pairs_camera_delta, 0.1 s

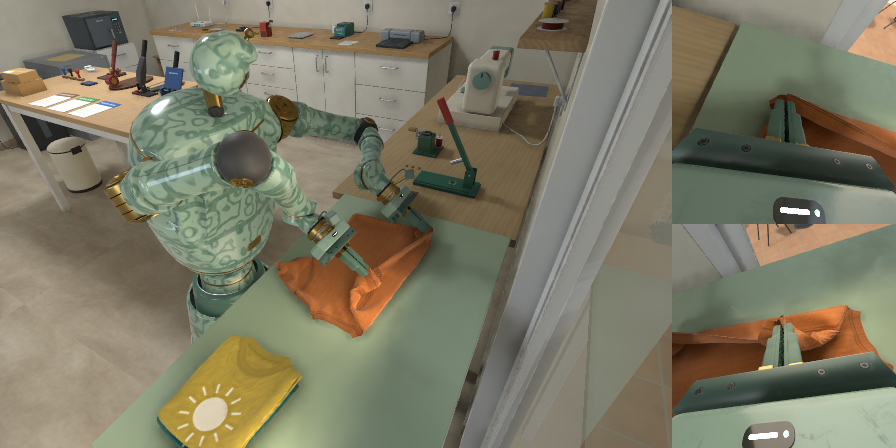R 65 109 901, 73 68 -7, -54 52 -66, 3. L 247 8 1068, 73 69 -1, -50 52 -69, 2. Base. Camera 1492, -4 -80 -59

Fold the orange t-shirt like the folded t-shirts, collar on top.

R: position x=-8 y=+13 z=+16 rotation rx=-0.5 ry=+2.0 rz=-0.2 grip=-3 | L: position x=-3 y=+5 z=+7 rotation rx=-1.1 ry=+1.7 rz=-2.2 grip=-2
